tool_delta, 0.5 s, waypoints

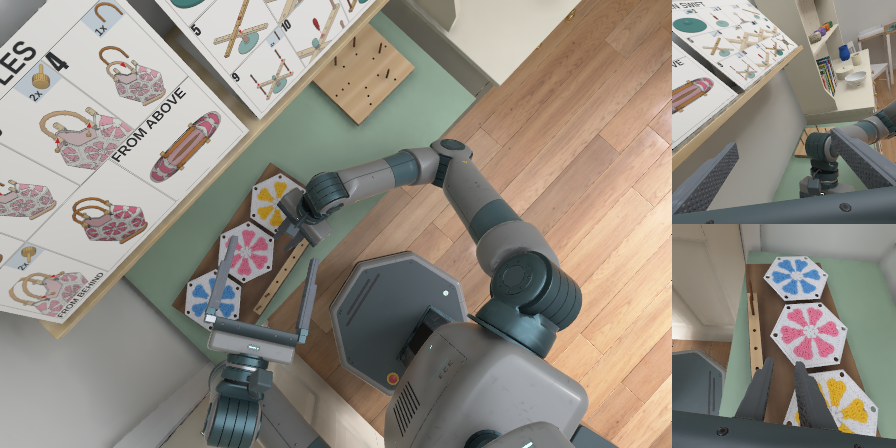R -140 1089 11, -44 82 -37, -65 -1 76, 28. L -110 723 -17, 18 29 94, 92 27 -27, 128. Camera 1201, -1 100 5, 100 1 0

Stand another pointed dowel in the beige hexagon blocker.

R581437558524499468500 L500500499500500500500
